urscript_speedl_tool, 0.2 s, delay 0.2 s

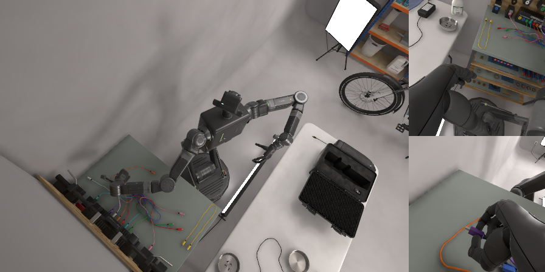R -374 1639 552, -38 90 21, 48 0 88, 1, tips 18 35 105, 18 58 107, 7 45 63, -10 43 56, -22 42 51. L 541 1462 697, -68 66 31, 18 -27 95, 96, tips 15 12 123, 21 -106 124, 4 -106 125, -13 -107 122, -28 -104 102. Base. Camera 1720, 11 87 48, 99 -13 0

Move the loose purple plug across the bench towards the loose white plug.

speedl(in_tool([0.112, -0.034, 0.126, 0.32, -0.04, -0.63]), a=5) # right
rq_move(255) # right
set_thumb([0.005, 0.027, -0.022]) # right
set_index([0.007, -0.021, -0.026]) # right
set_middle([0.000, 0.000, 0.000]) # right
set_ring([0.000, 0.000, 0.000]) # right
set_little([0.000, 0.000, 0.000]) # right
speedl(in_tool([0.000, 0.000, 0.000, 0.00, 0.00, 0.00]), a=5) # left
rq_move(0) # left
set_thumb([0.000, 0.000, 0.000]) # left
set_index([0.000, 0.000, 0.000]) # left
set_middle([0.000, 0.000, 0.000]) # left
set_ring([0.000, 0.000, 0.000]) # left
set_little([0.000, 0.000, 0.000]) # left
set_base([0.000, 0.000, 0.00])
